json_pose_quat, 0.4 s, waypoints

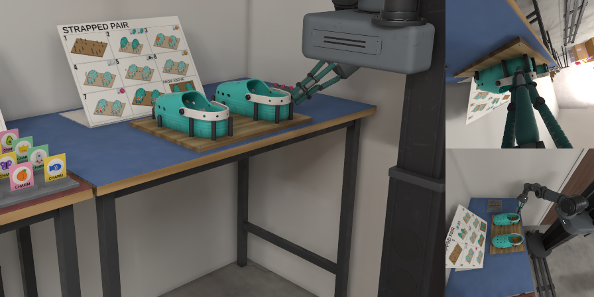R 450 -171 72, 38 71 -60, -90 13 -41, 17. Base. Camera -588 1031 449, 71 -63 -32, -66 -75 0
{"arm": {"position": [0.450, -0.171, 0.072], "rotation": [0.432, -0.647, 0.617, 0.120], "gripper": 0.017}, "base": [0.000, 0.000, 0.000]}

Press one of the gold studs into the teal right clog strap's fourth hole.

{"arm": {"position": [0.454, -0.163, 0.073], "rotation": [0.432, -0.647, 0.617, 0.119], "gripper": 0.010}}
